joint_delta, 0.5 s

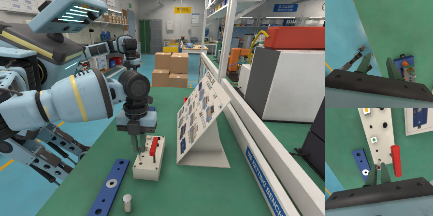R joints 112 73 -77 95 -92 95 -54, 495 -477 110, 2 1 -100, 97 -26 1, 13. L joints 129 44 -88 113 -80 94 115, 463 182 166, 0 -1 -100, 71 -71 1, 45. Torso joints 368. Base. Camera 506 -919 449, 13 90 -42, 99 -14 0

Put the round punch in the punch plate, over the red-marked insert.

R564422483575530541656487 L504500503500503503500500 T497 B500500500
